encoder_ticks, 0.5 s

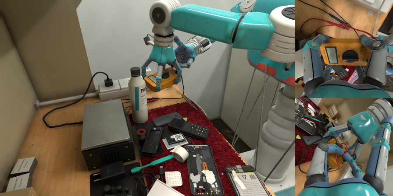R joints 40 41 -41 126 1 -45 132, 527 -76 156, 82 56 -10, 57 -80 17, 2, tips 0 -10 111, 95 0 110, 0 5 111, -75 0 122. L joints 98 6 -56 39 -101 92 -66, 574 -50 122, 5 -13 -99, -45 -89 9, 93, tips 0 54 123, 53 0 123, 0 -52 123, -50 0 123. Torso joints 314. Camera 752 512 411, -18 -83 -52, -96 26 -7
2499,2513,1577,3480,2063,1533,3550,2,0,-10,111,95,0,110,0,5,111,-75,0,122,3159,2120,1407,2495,898,3091,1301,93,0,54,123,53,0,123,0,-52,123,-50,0,123,314

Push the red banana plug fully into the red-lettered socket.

2498,2512,1578,3473,2062,1541,3549,0,0,6,97,98,0,107,0,-18,87,-75,0,122,3159,2122,1407,2503,899,3093,1301,78,0,19,116,5,0,109,0,-4,108,-2,0,106,314
